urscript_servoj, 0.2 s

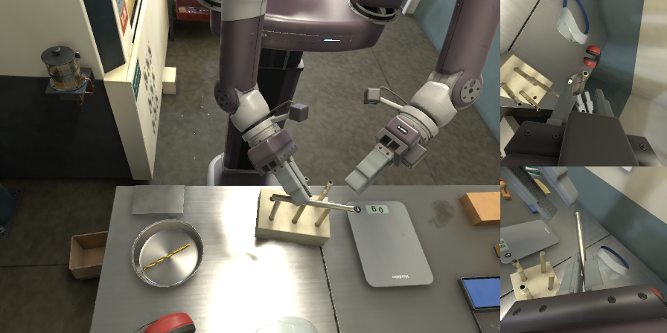R joints -2 30 44 96 141 55 -24, 542 -55 229, 70 55 -46, 71 -54 45, 11. L joints -2 18 48 82 99 39 -53, 546 31 277, 47 -64 -61, 32 -52 79, 36. Torso joints 900. Camera 829 -239 730, -57 15 -81, 8 99 13
servoj([-0.0369, 0.5231, 0.7606, 1.6841, 2.4560, 0.9606, -0.4103]) # right
rq_move(225) # right
servoj([-0.0403, 0.3166, 0.8351, 1.4397, 1.7334, 0.6805, -0.9181]) # left
rq_move(157) # left
set_torso([0.900])

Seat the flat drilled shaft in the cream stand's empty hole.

servoj([-0.0363, 0.5226, 0.7609, 1.6852, 2.4560, 0.9624, -0.4108]) # right
rq_move(255) # right
servoj([-0.0506, 0.3321, 0.8383, 1.4232, 1.7459, 0.6756, -0.9230]) # left
